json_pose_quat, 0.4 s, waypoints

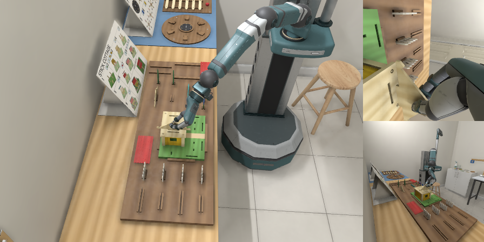R 673 -553 170, 3 -74 -67, 99 11 -8, 0, tips 15 40 124, 20 54 125, 5 54 125. Base. Camera 1572 -448 1258, -64 -5 -76, -9 100 1
{"arm": {"position": [0.673, -0.553, 0.170], "rotation": [0.279, 0.597, 0.691, -0.297], "gripper": 0.000, "thumb": [0.015, 0.040, 0.124], "index": [0.020, 0.054, 0.125], "middle": [0.005, 0.054, 0.125]}, "base": [0.000, 0.000, 0.000]}

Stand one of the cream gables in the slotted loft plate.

{"arm": {"position": [0.671, -0.553, 0.166], "rotation": [0.292, 0.598, 0.685, -0.296], "thumb": [0.016, 0.050, 0.121], "index": [0.021, 0.047, 0.123], "middle": [0.004, 0.050, 0.123]}}
